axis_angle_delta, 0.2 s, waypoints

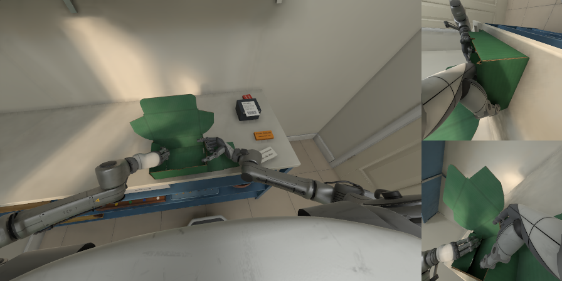R 470 -20 882, -10 99 -9, 99 10 -4, 63, tips 10 -2 134, 17 107 136, 6 47 81, -11 44 72. L 498 199 847, 77 2 -64, 1 100 5, 50, tips 14 -25 134, 20 -97 135, 4 -87 136, -12 -75 132. Base. Head -8 56. Camera 116 -13 1479, 55 -8 -83, -14 -99 0

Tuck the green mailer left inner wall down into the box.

right position: 0.1 0.0 -1.1; rotation: -0.07 0.78 -0.63 0.4; gripper: 6.7; thumb: -0.1 -0.3 -0.1; index: -0.5 0.0 -0.1; middle: 0.1 0.0 0.0; ring: 0.0 0.0 0.0
left position: 0.1 1.1 -1.2; rotation: 0.19 0.98 0.10 9.6; gripper: 3.5; thumb: 0.0 -0.3 -0.1; index: 0.5 1.8 0.0; middle: 0.3 1.2 -0.1; ring: 0.0 0.0 0.0
base: 0.0 0.0 0.0
head: 0.0 -0.2
